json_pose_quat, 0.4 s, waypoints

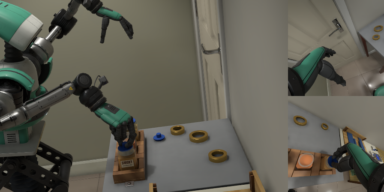R 403 -370 1020, 0 1 -100, 88 -47 -1, 9, tips 15 35 125, 24 58 125, 7 59 126, -10 43 56, -22 42 51. L 424 169 1221, 0 0 -100, -100 0 0, 96, tips 15 12 123, 21 -106 124, 4 -106 125, -13 -107 122, -28 -104 102. Base. Camera 451 -1587 1623, 3 93 -36, 99 -8 -14
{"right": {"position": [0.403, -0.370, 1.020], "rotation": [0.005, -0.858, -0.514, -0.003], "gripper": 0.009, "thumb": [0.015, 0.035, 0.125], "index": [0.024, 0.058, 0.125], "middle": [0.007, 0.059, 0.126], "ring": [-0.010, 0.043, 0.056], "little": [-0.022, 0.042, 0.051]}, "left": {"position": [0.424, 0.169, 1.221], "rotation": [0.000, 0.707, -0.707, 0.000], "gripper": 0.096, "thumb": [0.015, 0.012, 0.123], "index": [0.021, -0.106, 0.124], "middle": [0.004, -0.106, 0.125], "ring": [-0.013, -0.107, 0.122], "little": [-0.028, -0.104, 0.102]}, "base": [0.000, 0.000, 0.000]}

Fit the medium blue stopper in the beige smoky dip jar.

{"right": {"position": [0.403, -0.370, 1.018], "gripper": 0.013, "thumb": [0.015, 0.032, 0.125], "index": [0.024, 0.061, 0.126], "middle": [0.007, 0.061, 0.126], "ring": [-0.010, 0.042, 0.057], "little": [-0.021, 0.041, 0.051]}, "left": {"position": [0.424, 0.169, 1.220]}}
